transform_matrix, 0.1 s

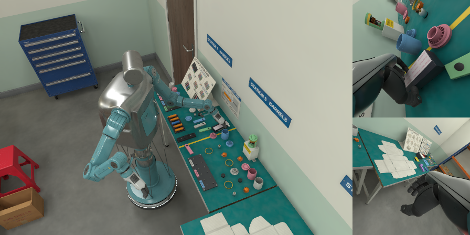R 287 -521 330, 1 0 -100, 91 -42 1, 38, tips 15 20 125, 21 73 125, 4 73 125. L 568 322 17, 20 31 -93, -84 54 0, 27, tips 15 -19 107, 16 -78 109, 6 -45 63. Base. Camera 740 -1075 1536, -26 65 -71, 95 30 -7
right matrix: 0.422 0.906 0.007 0.287 0.906 -0.422 0.002 -0.521 0.005 0.006 -1.000 0.330; gripper: 0.038; thumb: 0.015 0.020 0.125; index: 0.021 0.073 0.125; middle: 0.004 0.073 0.125
left matrix: -0.502 -0.841 0.202 0.568 -0.781 0.541 0.313 0.322 -0.373 -0.001 -0.928 0.017; gripper: 0.027; thumb: 0.015 -0.019 0.107; index: 0.016 -0.078 0.109; middle: 0.006 -0.045 0.063
base: 0.000 0.000 0.000

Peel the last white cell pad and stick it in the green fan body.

right matrix: 0.422 0.906 0.008 0.287 0.906 -0.422 0.002 -0.521 0.005 0.006 -1.000 0.330
left matrix: -0.500 -0.842 0.205 0.567 -0.781 0.540 0.314 0.322 -0.375 -0.003 -0.927 0.017; gripper: 0.029; thumb: 0.014 -0.018 0.107; index: 0.015 -0.081 0.112
